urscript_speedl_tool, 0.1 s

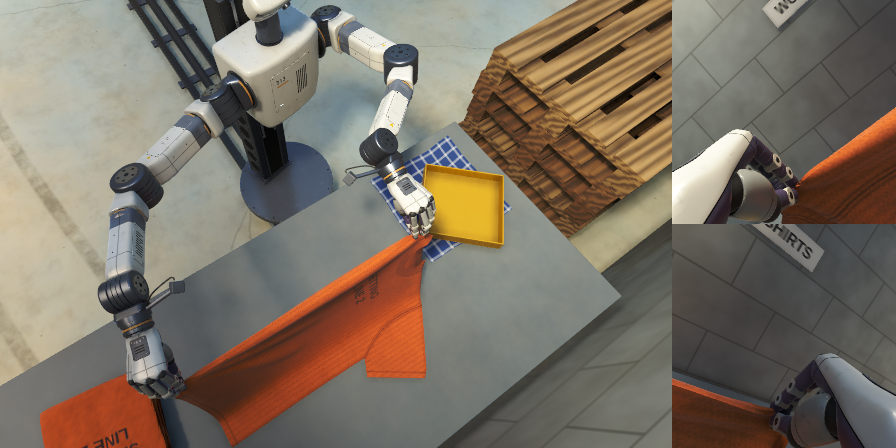R -309 908 35, 32 82 -48, 24 -56 -80, 0, tips 15 37 125, 22 50 126, 7 51 126, -13 47 121, -27 49 109. L 209 908 382, 32 82 -48, -42 58 70, 0, tips 15 -38 125, 22 -52 126, 4 -53 126, -12 -47 122, -28 -49 109. Base. Camera 2006, 2 91 40, 100 -2 0

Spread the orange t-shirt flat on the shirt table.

speedl(in_tool([-0.018, -0.091, 0.041, 0.00, 0.00, 0.00]), a=5) # right
rq_move(255) # right
set_thumb([0.000, 0.000, 0.000]) # right
set_index([0.000, 0.000, 0.000]) # right
set_middle([0.000, 0.000, 0.000]) # right
set_ring([0.000, 0.000, 0.000]) # right
set_little([0.000, 0.000, 0.000]) # right
speedl(in_tool([0.010, 0.081, 0.043, 0.00, 0.00, 0.00]), a=5) # left
rq_move(255) # left
set_thumb([0.000, 0.000, 0.000]) # left
set_index([0.000, 0.000, 0.000]) # left
set_middle([0.000, 0.000, 0.000]) # left
set_ring([0.000, 0.000, 0.000]) # left
set_little([0.000, 0.000, 0.000]) # left
set_base([0.000, 0.000, 0.00])
